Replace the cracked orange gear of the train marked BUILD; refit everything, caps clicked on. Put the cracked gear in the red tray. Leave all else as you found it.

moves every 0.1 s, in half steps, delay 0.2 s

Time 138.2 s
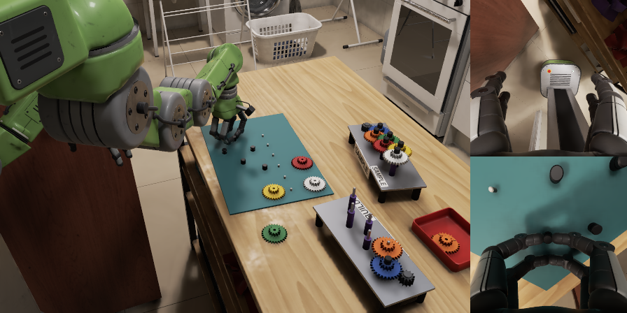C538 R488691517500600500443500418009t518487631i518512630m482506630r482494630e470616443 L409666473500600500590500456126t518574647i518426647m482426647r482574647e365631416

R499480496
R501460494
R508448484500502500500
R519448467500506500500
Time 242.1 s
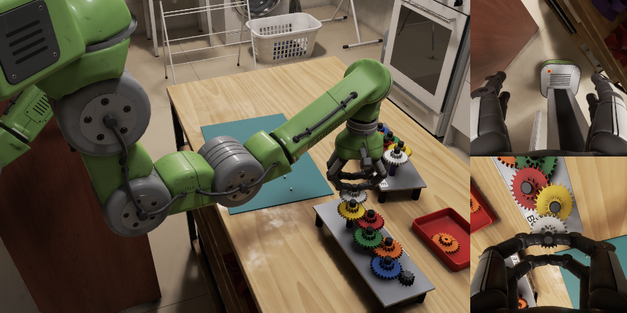C538 R558663430500600500400500503008t519488629i518512629m482505630r482494630e493622394 L409666473500600500590500456126t518574647i518426647m482426647r482574647e365631416

hold
hold
hold
Rt500505497i500493496m500493496r500507496
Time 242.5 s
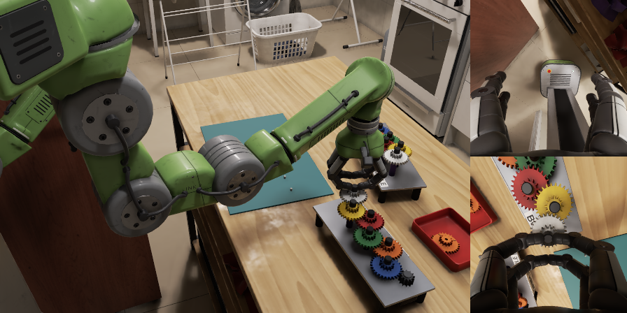C538 R558662430500600500400500503008t519488630i518512630m482505630r482494630e493621394 L409666473500600500590500456126t518574647i518426647m482426647r482574647e365631416

Rt500500499i500499500m500499500r500501500e501488502
Rt500499500i500501500m500501500r500499500
Rt500499500i500501500m500502500r500498500
Rt500498499i500502499m500502499r500498499
Rt500498499i500503499m500503499r500497499
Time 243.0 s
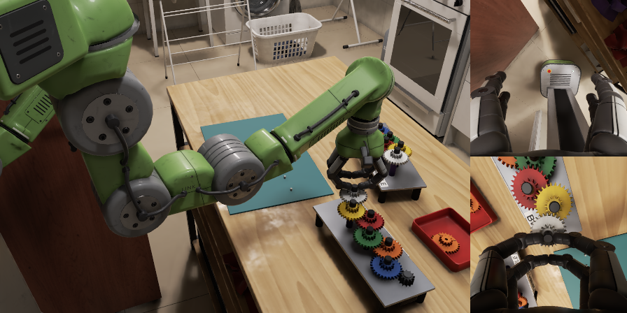C538 R558662430500600500400500503011t519486631i518513631m482506631r482492631e493620394 L409666473500600500590500456126t518574647i518426647m482426647r482574647e365631416

Rt500493499i500507499m500511500r500490500
Rt499495500i500505500
R499498498t499498500i500502500m500509501
hold
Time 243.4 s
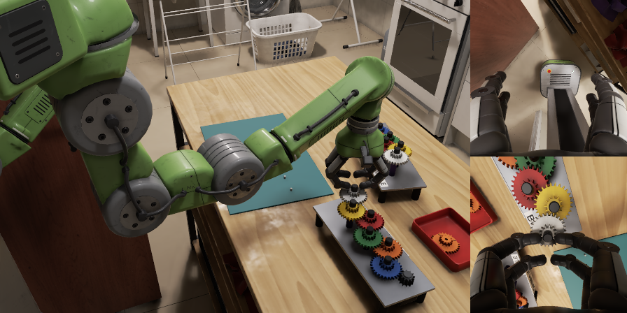C538 R558662430500600500400500503023t519480630i518519630m482514630r482485630e493620394 L409666473500600500590500456126t518574647i518426647m482426647r482574647e365631416

R499488498i500501500m500503500r500498500
R496472498i500501500
R496456501t500499500i500502500m500502500r500498500
R492448503
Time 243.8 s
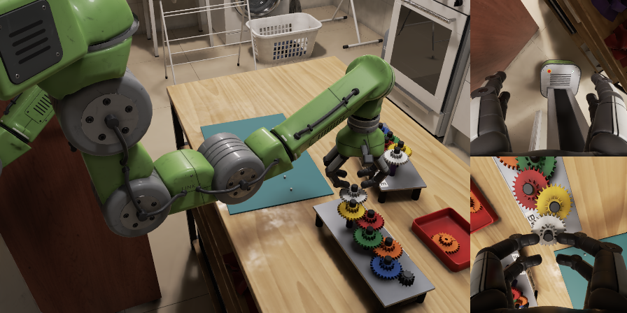C538 R558659430500600500400500503022t518481630i518519630m482519630r482481630e493619394 L409666473500600500590500456126t518574647i518426647m482426647r482574647e365631416

R486448514500498500500t500496500i500503500m500503500r500496500
R472454530500494500500m500503500
R459462548500486500500t500495500i500505500m500505500r500495500
R446468564498480501500t500495500i500506500m500506500r500494500
